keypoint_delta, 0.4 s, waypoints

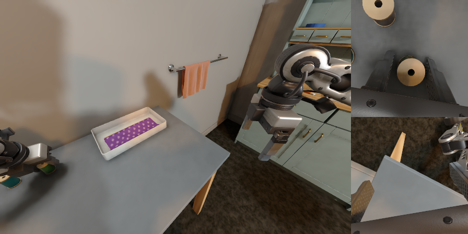R 233 260 238, 0 100 0, -9 0 -100, 108. L -469 395 235, -18 93 34, 88 0 47, 43. Base. Camera 422, 0 60 80, 100 0 0

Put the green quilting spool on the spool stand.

L501501500496499498504499502 B500500500
